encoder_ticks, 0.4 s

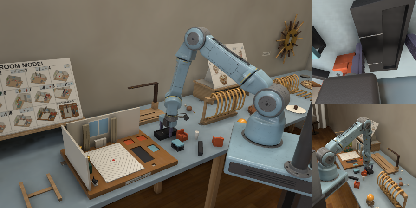R joints 18 58 6 115 -37 10 -41, 492 -98 2, 0 0 -100, 85 -53 0, 65. Torso joints 587. Base. Camera 176 1079 702, 30 -87 -40, -93 -35 7
2249,2707,2116,3357,1627,2160,1584,65,587,0,0,2048

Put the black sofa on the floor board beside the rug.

2248,2706,2117,3356,1626,2165,1583,25,586,0,0,2048
